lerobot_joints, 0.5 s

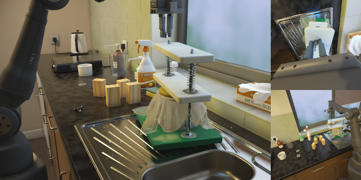R joints 32 32 43 0 106 -96, 522 -310 342, 0 0 -100, 90 -44 0, 18. Camera -342 -794 437, 77 56 -30, 58 -81 -2
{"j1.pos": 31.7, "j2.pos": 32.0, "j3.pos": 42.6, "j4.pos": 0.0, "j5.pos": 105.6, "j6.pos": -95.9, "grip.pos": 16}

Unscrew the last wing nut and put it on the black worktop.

{"j1.pos": 23.7, "j2.pos": 20.2, "j3.pos": 59.6, "j4.pos": -0.1, "j5.pos": 100.2, "j6.pos": -86.4, "grip.pos": 11}
